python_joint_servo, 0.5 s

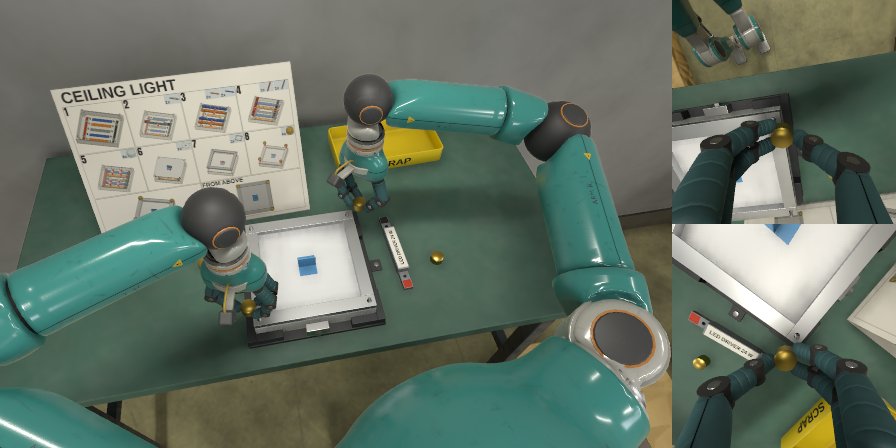R joints 124 58 -69 99 -78 100 -136, 516 -106 96, 0 -1 -100, 90 44 0, 16, tips 0 -17 145, 12 17 147, -12 14 146. L joints 134 77 -79 128 -68 88 145, 397 155 96, 0 -1 -100, 43 90 -1, 15, tips 0 17 145, 12 -16 146, -12 -16 146. Torso joints 313. Base. Camera 65 158 738, 53 -25 -81, -41 -91 1
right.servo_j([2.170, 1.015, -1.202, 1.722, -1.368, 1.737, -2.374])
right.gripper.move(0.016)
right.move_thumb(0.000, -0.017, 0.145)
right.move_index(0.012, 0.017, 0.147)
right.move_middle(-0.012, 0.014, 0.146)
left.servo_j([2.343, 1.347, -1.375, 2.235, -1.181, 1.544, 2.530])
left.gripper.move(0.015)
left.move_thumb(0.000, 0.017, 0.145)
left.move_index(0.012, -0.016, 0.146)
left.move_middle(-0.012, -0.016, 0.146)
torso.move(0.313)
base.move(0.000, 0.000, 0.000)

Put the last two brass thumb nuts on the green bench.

right.servo_j([2.095, 1.330, -1.203, 1.949, -1.329, 1.682, -1.649])
right.gripper.move(0.001)
right.move_thumb(0.000, -0.010, 0.143)
right.move_index(0.012, 0.009, 0.144)
right.move_middle(-0.012, 0.011, 0.145)
left.servo_j([2.214, 1.456, -1.384, 2.102, -1.279, 1.553, 1.915])
left.gripper.move(0.001)
left.move_thumb(0.000, 0.007, 0.142)
left.move_index(0.012, -0.009, 0.144)
left.move_middle(-0.012, -0.008, 0.144)
